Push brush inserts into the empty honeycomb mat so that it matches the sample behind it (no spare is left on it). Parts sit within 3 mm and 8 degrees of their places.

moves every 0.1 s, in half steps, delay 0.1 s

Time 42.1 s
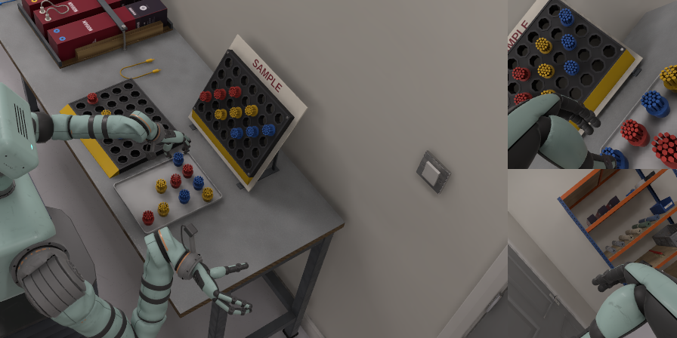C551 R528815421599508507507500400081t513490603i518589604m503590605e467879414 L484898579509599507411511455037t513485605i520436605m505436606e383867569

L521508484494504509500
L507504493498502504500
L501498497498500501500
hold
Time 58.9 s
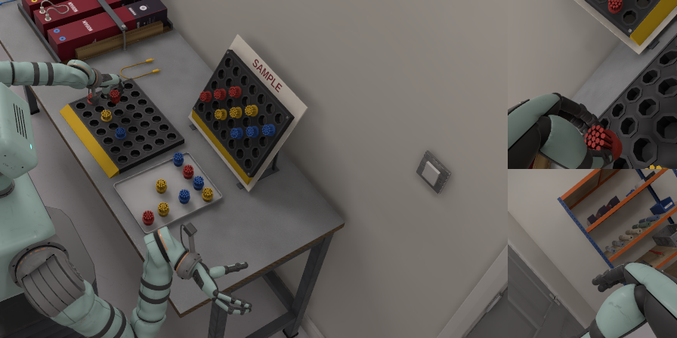C551 R527815421599508507507500400081t513490603i518589604m503590605e467879414 L426901641506599514426514434022t513479604i520444606m505444605e344838586

L483528522482490505500
L493520507489494502500t501483495
hold
L500498496
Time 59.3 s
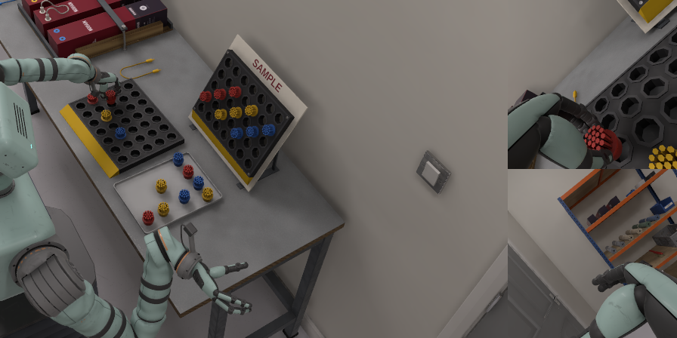C551 R528815421599508507507500400081t513490603i518589604m503590605e467879414 L422907646502600502431503428022t512479604i520444606m505444605e349838587

hold
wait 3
L501496497
hold
hold
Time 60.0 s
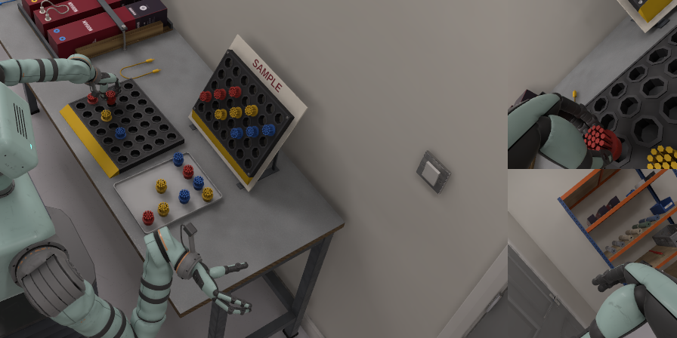C551 R527815421599508507507500400081t513490603i518589604m503590605e467879414 L423907646502600503431504428022t512479604i520444606m505444605e350838587

L500502496497500499500
L501508494
L502516496499498498500
L501522497
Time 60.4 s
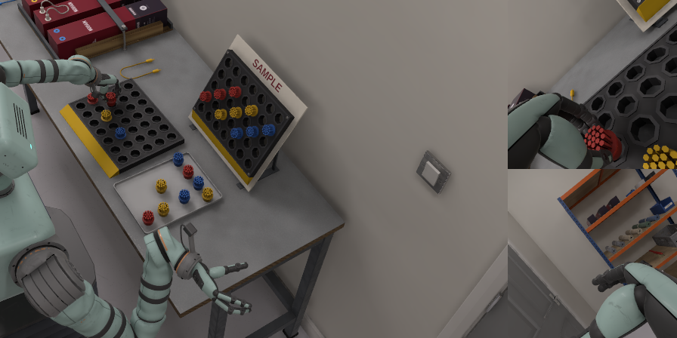C551 R527815421599508507507500400081t513490603i518589604m503590605e467879414 L423909645503600501431503428022t512479604i520444606m505444605e350839587

L499514498
L498504497
L498504497
hold
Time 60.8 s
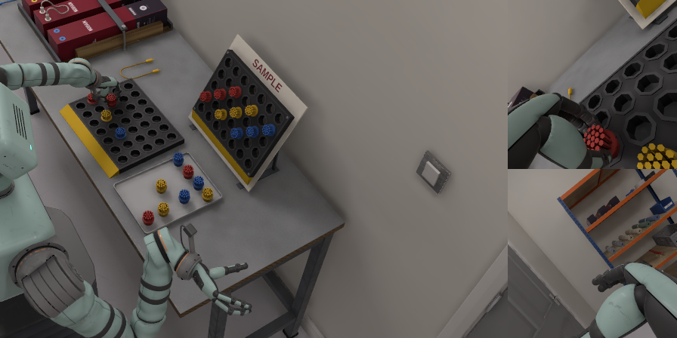C551 R527815420599508507507500400081t513490603i518589604m503590605e467879414 L423911645503600501431503427021t511478604i520444606m505444605e351841586

L499502498
L499492498
L498484497500498500500
L499484498500484500500
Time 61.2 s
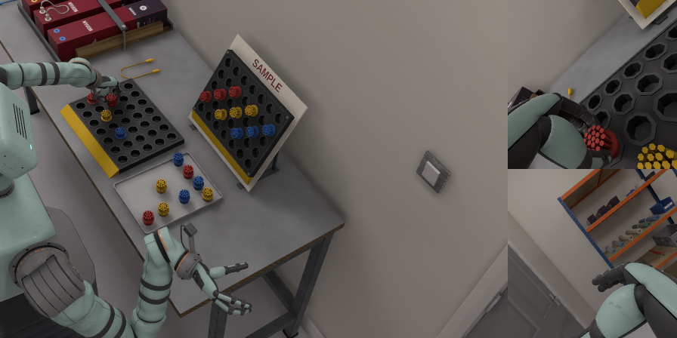C551 R528815421599508507507500400081t513490603i518589604m503590605e467879414 L423911645503600501432503427022t511478604i520444606m505444605e351841587

L499488498500472500500
L498502497500480500500
L500514496
hold
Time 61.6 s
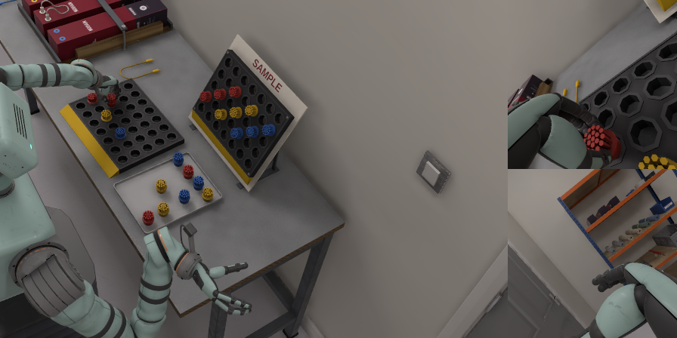C551 R527815421599508507507500400081t513490603i518589604m503590605e467879414 L423911645503600501442503418022t511478604i520444606m505444605e351841586

L498504497
hold
hold
L498518497500506500500t503480494i498514496m501508497
L498530497500510500500t504474491i498517495m500511496
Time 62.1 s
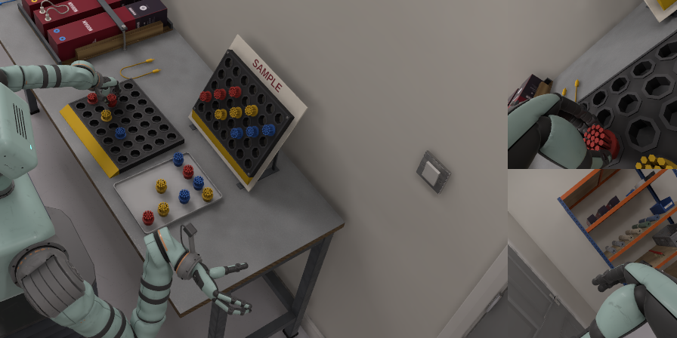C551 R527815421599508507507500400081t513490603i518589604m503590605e467879414 L423911645503600502442503418021t511478604i520444606m505444605e351842586

L498534497t504473490i498517494
L498538497498504501500i498516494m500512496
L498536497
L498528497t503480493i497512496m500509497
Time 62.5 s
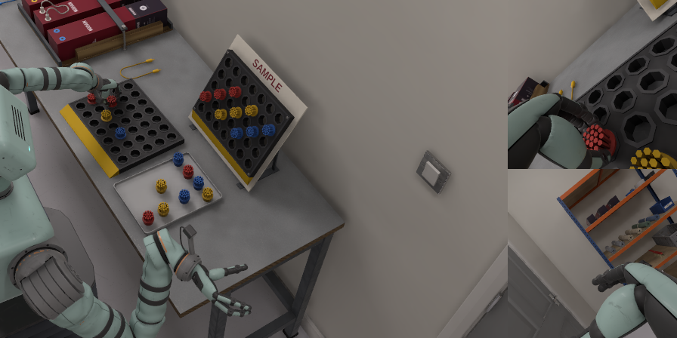C551 R527815420599508507507500400081t513490603i518589604m503590605e467879414 L423914645504600502438504421020t511478604i521445606m505444604e353844586

L498510497t501493498i499504499m499503499
L499496498t500501500i499500500m499500500
L499494498t501502500i500499500m500499500
Lt501502500i500498500m500499500
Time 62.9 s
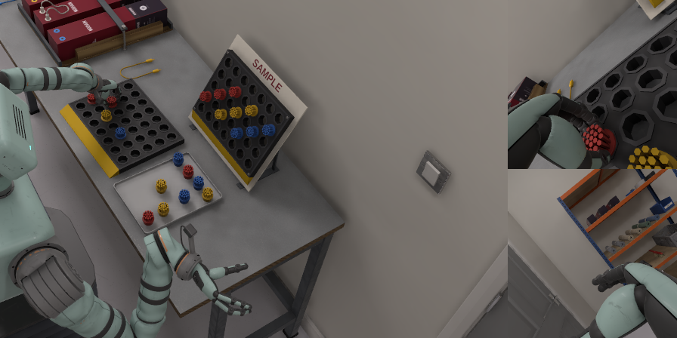C551 R528815421599508507507500400081t513490603i518589604m503590605e467879414 L423914645503600501438503421022t511479604i521444606m505443604e352844586

Lt500501500i500497500m500498500
Lt500504500i500494500m500495500
Lt501503501i499495500m500494501
L501494497
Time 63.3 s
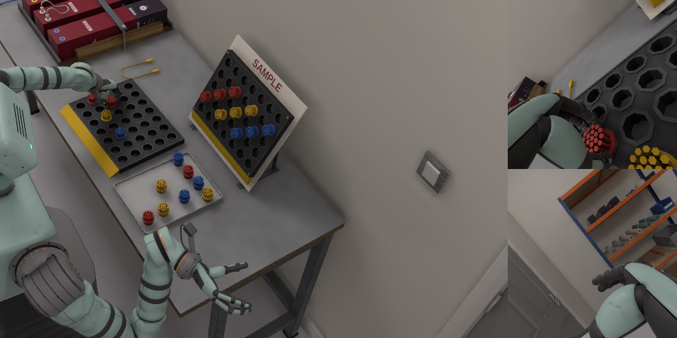C551 R527815421599508507507500400081t513490603i518589604m503590605e467879414 L423914645503600501438503422028t511481604i521441606m505440604e352843586

L501488497m501500501
L499474498t501500500
L501458490506502498500
L508442476518506495500m500501500
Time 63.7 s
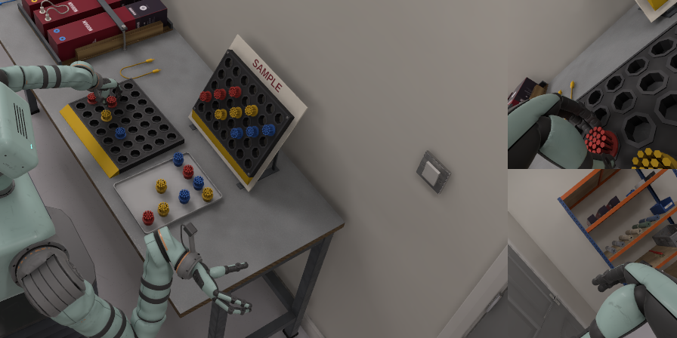C551 R528815421599508507507500400081t513490603i518589604m503590605e467879414 L423912645503600501438503421034t512484605i520437606m506437605e351842586

L519440452526510493500t501502500i500499500m500498500
L530448428530514491500
L539460413533516488500
L547472403532516487500t500501500
